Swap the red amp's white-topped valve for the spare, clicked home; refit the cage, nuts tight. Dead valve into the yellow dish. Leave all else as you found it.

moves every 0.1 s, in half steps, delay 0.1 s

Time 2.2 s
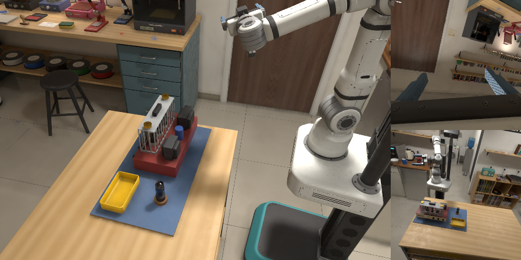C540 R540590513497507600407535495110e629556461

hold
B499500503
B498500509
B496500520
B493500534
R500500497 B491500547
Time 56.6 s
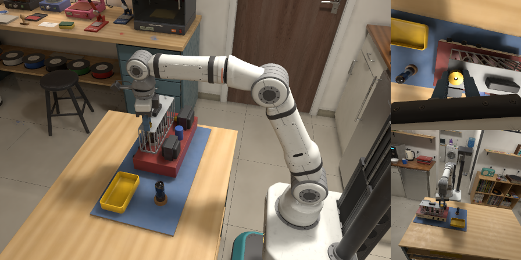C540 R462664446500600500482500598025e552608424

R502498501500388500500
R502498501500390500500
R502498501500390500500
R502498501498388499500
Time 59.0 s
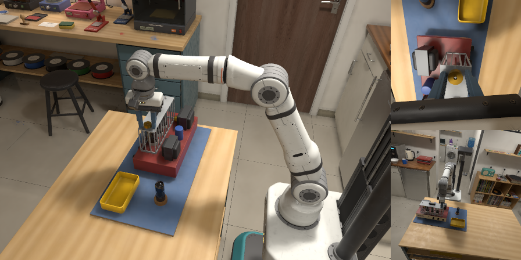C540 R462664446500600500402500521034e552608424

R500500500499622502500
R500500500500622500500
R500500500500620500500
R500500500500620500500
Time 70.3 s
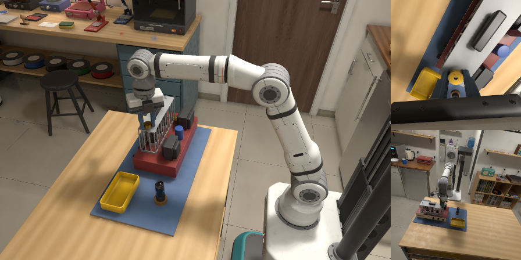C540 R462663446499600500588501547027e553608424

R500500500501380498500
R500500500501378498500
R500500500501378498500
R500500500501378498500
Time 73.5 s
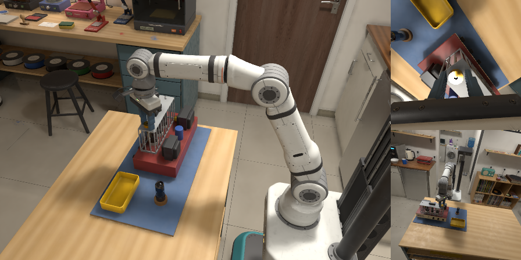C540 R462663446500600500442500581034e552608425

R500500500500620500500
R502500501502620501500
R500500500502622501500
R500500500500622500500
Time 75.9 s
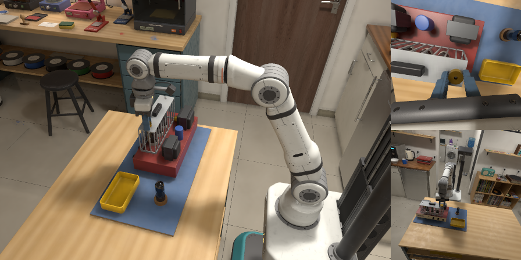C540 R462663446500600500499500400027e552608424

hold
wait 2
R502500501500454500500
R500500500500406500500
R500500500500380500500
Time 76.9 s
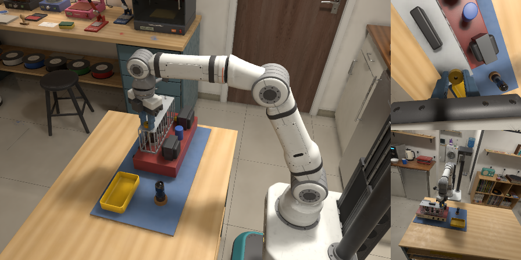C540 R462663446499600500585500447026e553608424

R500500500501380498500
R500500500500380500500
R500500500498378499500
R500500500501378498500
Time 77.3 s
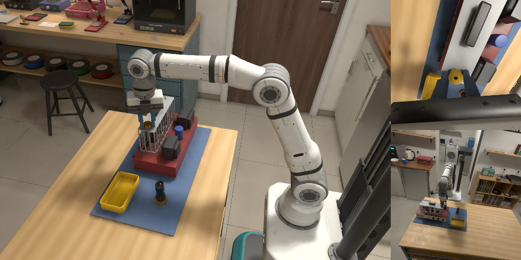C540 R462663446499600500596501527026e553608424

R500500500501380498500
R500500500500380500500
R500500500501378498500
R500500500501378498500
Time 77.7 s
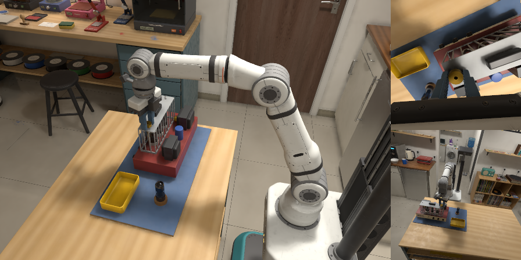C540 R462663446499600500535500594026e553608424

R500500500501380498500
R500500500500380500500
R500500500500378500500
R500500500500378500500
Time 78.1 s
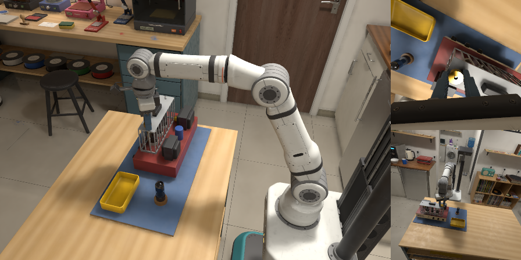C540 R462663446500600500464500593026e552608425

R500500500501378498500
R500500500501380498500
R500500500500380500500
R500500500498380499500
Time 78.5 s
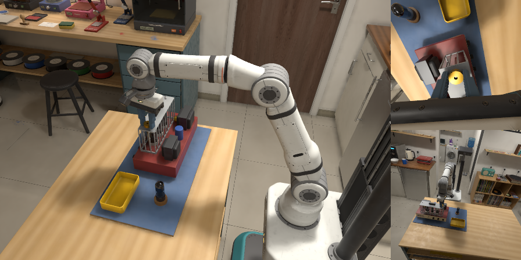C540 R462663446500600500407500536026e552608424

R500500500500378497500
R500500500500378500500
R500500500500378500500
R500500500501380498500
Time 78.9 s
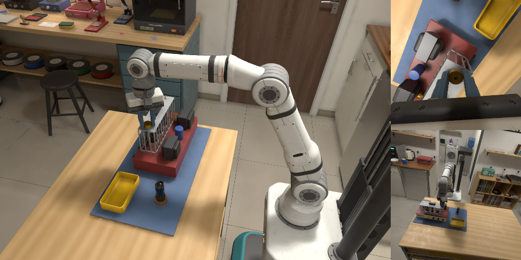C540 R462663446500600500411500455026e552608425

R500500500501386498510
R500500500500426500508
R500500500500468500500
hold
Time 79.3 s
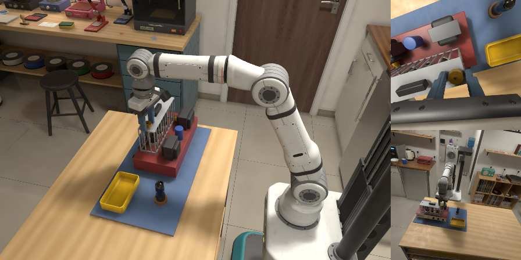C540 R462663446500600500455500411035e552608424

R500500500501508498500
R500500500500546500500
R502500501500590500500
R502498501500616500500
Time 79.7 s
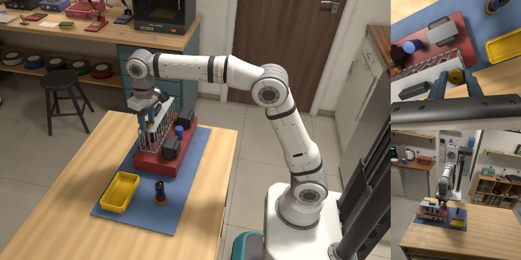C540 R462663446500600500440500420034e552608424

R500498500500620500500
R500500500500620500500
R501500498502620501500
R501500498502622501500
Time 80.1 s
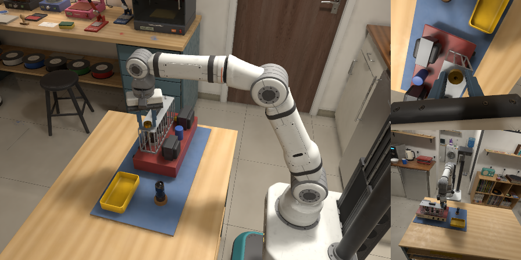C540 R462663446500600500400500490034e552608425

R500498500500622500500
R500500500500622500500
R500500500500620500500
R501500498500620500500
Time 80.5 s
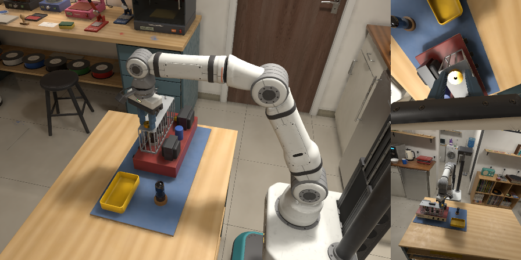C540 R462663446500600500434500575034e552608425

R500498500500620500500
R499500502500620500500
R500500500502620501500
R502500501502622501500
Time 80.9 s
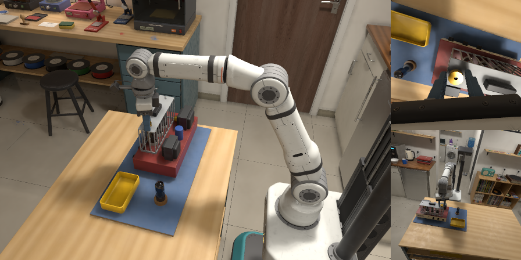C540 R462663446500600500500500600034e552608425

R501498498500622500500
R500500500499622502500
R500500500499620502500
R502498501500620500500
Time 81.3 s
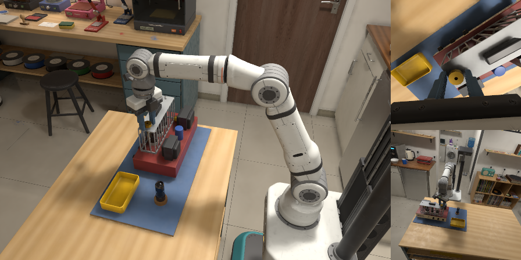C540 R462663446500600500574500567034e552608425

R500498500500620500500
R500502500500622500500
R501500498502622501500
R500500500502620501500
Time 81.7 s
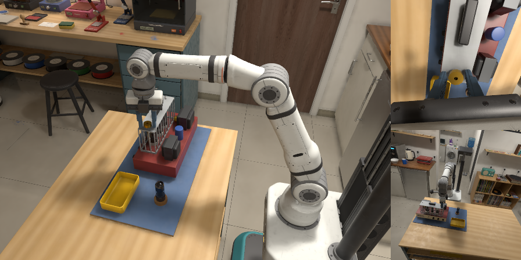C540 R462663446500600500600500490034e552608425

R500500500500620500500
R500500500500620500500
R500498500500622500500
R500498500502620501500
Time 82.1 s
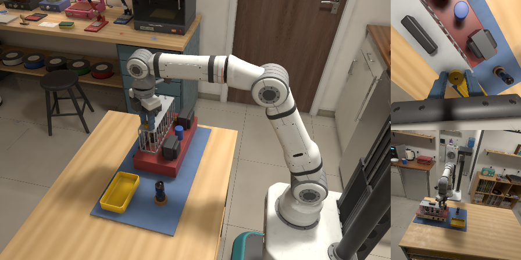C540 R462663446500600500560500420034e552608424

R502500501502614501500
R500500500500574500500
R500500500500532500500
hold
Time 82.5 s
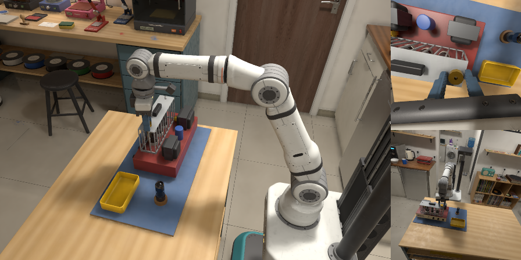C540 R462663446501600500500500400034e552608425

R500498500500500500480
hold
R500500500
hold
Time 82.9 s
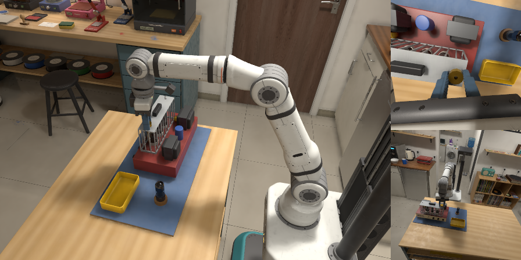C540 R462663446501600500500500400026e552608425

hold
hold
R502500501500456500500
R502500501500410500500
R502500501500384500500
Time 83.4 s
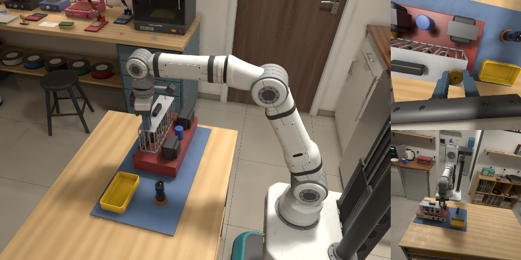C540 R462663446500600500518500402025e552608424

R502500501500382500500
R502500501500382500500
R502500501500382500500
R502500501498382499500
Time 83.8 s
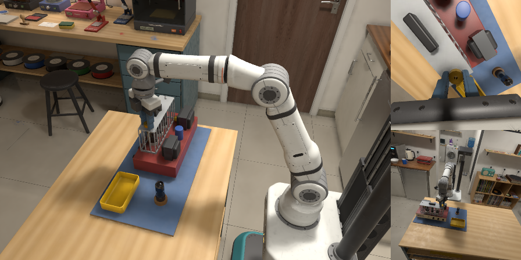C540 R462663446500600501583501445025e553608424

R502500501498380499500
R502500501498380499500
R500500503500382500500
R499500502501382498500
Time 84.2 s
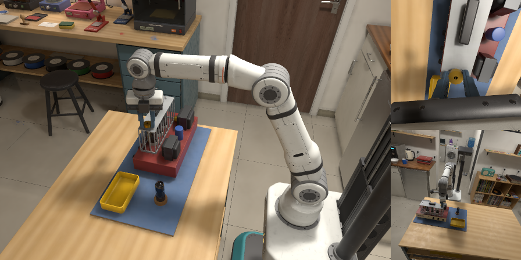C540 R462663446499600500599501513025e553608424

R499500502501382498500
R499500502501382498500
R499500502501384498500
R499500502501384498500
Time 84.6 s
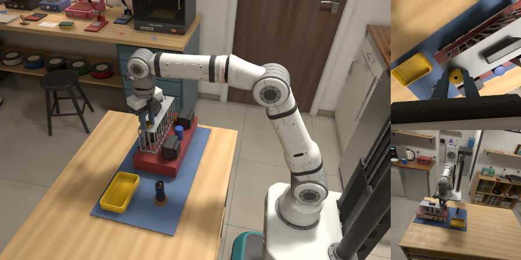C540 R462663446499600500559501581025e553608424

R499500502501382498500
R500500500501382498500
R500500500501382498500
R500500500501382498500
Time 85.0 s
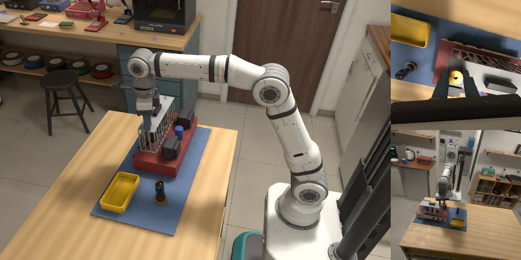C540 R462663446500600499473500596025e553608425

R500500500501382498500
R500500500501382498500
R500500500500382500500
R500500500500382500500
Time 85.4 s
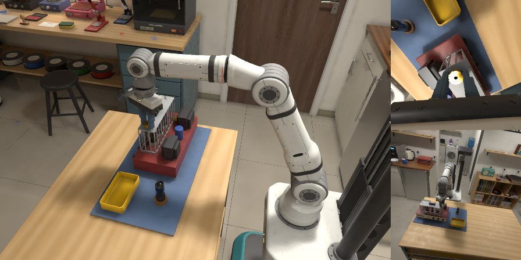C540 R462663446500600500417500555025e552608425

R500500500500382500500
R500500500500382500500
R500500500500390500510
R500500500500428500509
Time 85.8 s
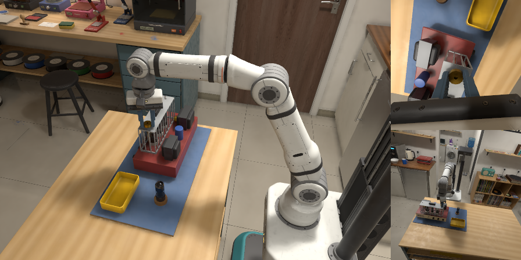C540 R462663446500600500405500468025e552608425

R500500500500470500500
hold
R501500498500506500500
R501500498500534500500
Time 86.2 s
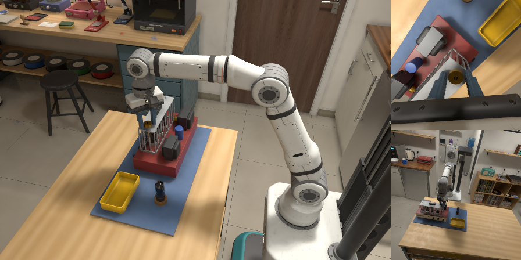C540 R462663446500600500415500448034e552608425

R500500500500568500500
R500500500500586500500
R500500500500584500500
R500498500500556500500
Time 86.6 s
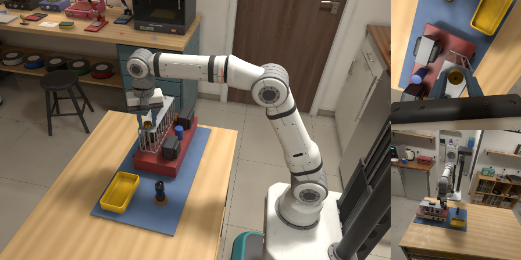C540 R462663446500600500400500490034e552608425

hold
hold
R502500501500500500480
hold
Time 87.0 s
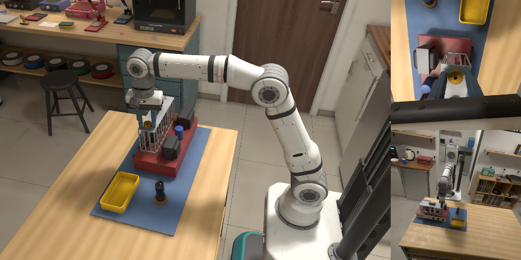C540 R462663446500600500400500508034e552608425

hold
hold
hold
hold
R500500500500468500500
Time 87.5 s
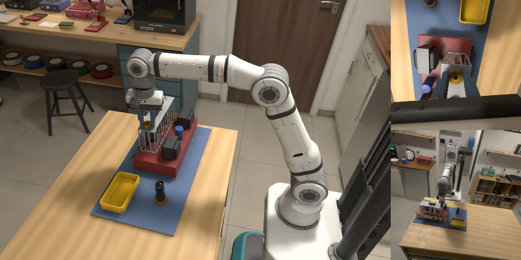C540 R462663446500600500400500508026e552608425

R500500500500436500500
R500500500500420500500
R500500500500420500500
R500498500500420500500
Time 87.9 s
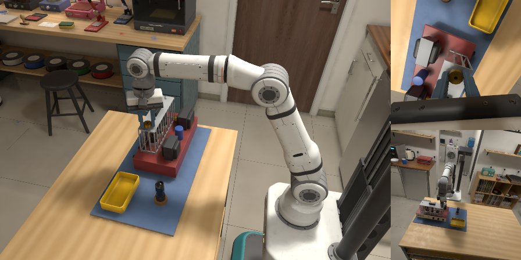C540 R462663446500600500405500467026e552608425

R501496498500418500500
R501496498500418500500
R500496500500424500500
R500498500500450500500
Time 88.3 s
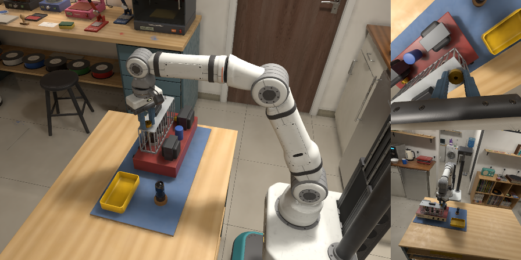C540 R462662446500600500432500426026e552608424

hold
hold
hold
R503464500500508500500
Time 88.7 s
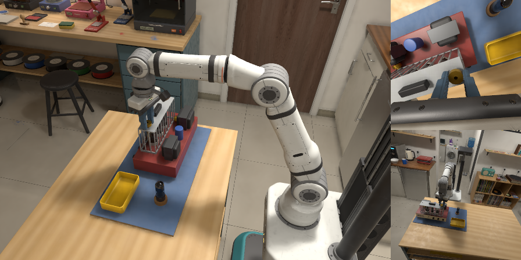C540 R462662446500600500450500413026e552608424

R505438496500518500500
R524448481500530500500
R546490462500536500500
R565526446500538500500
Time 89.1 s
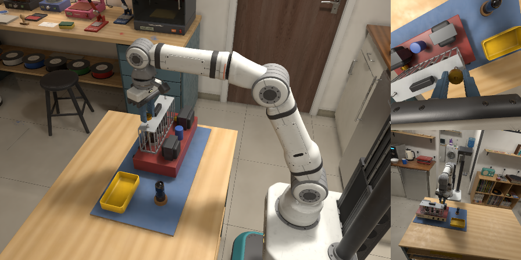C540 R464654445500600500441500419026e553607424

R573546437500538500500
R576558437498540499500
R577558435500540500500
R579558436500538500500
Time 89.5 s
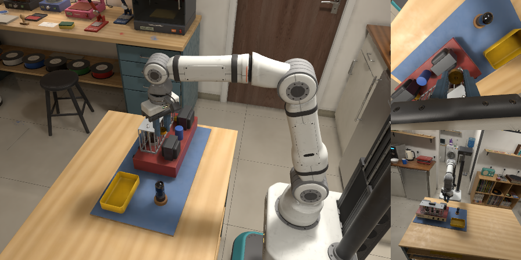C540 R478662434500600500421500438026e569600418

R579558434500538500500
R577558435498538499500
R577558435498538499500
R576560437498538499500
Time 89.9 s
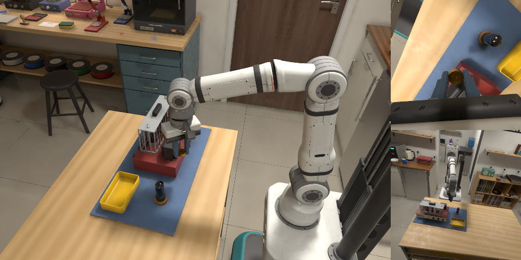C540 R493674421500600500408500461026e584597415

R572564439500536500500
R558578451500530500500
R542592464500522500500
R521598481498512499500
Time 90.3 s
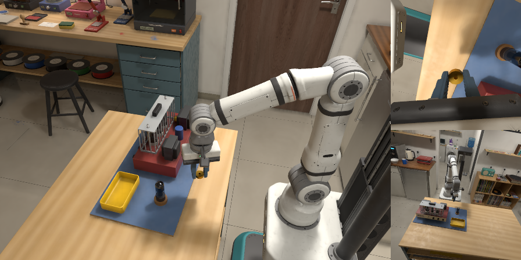C540 R508688409500600501401500485026e594596413

R508590493
R502566501
R500542500500500500510
R500518500
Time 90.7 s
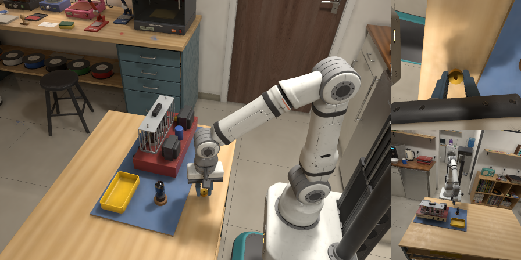C540 R510706407500600500400500490026e587596413

hold
hold
hold
hold
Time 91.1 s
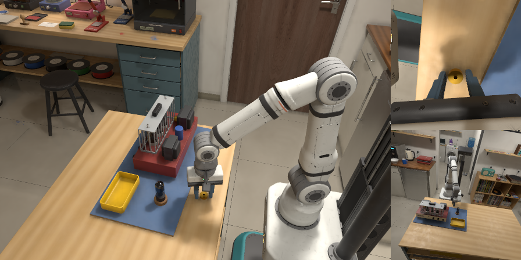C540 R511708407500600500400500490036e586596413

R500462500498506503500
R498422499495514506500
R498392499493524510500
R493390502492530511540
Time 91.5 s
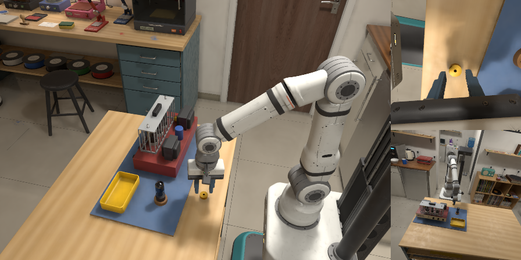C540 R510698407497600498400497496036e592596413

R489402512489534512540
R483420523488536513540
R477448535488536513540
R472466541489538514532
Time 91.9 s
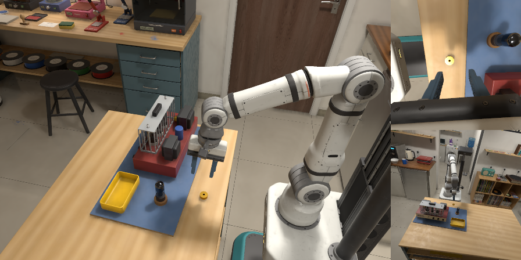C540 R508680410488599492403489521052e603596414

R471476546488538516500
R471478546488538516500
R470478547489536514500
R468478546489536514500
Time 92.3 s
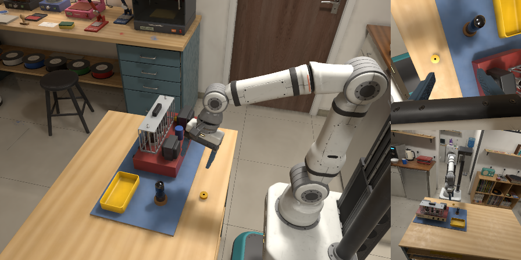C540 R502675419475596488413483546080e606596413

R470476547489538514500
R472476549488538516500
R472476549488538516500
R472478549489536514500
